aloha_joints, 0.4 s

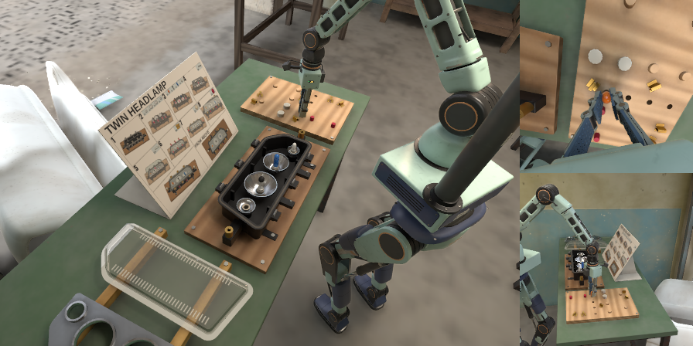R joints -10 40 4 105 -5 35 -45, 505 105 31, 0 -1 -100, 88 -47 1, 18. Torso joints 392. Base. Camera -259 779 765, 56 -37 -74, -49 -87 6
[-0.175, 0.703, 0.062, 1.831, -0.088, 0.610, -0.787, 0.13, 0.392, 0.000, 0.000, 0.000]

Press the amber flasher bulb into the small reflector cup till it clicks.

[-0.179, 0.652, 0.068, 1.838, -0.085, 0.654, -0.781, 0.05, 0.392, 0.000, 0.000, 0.000]
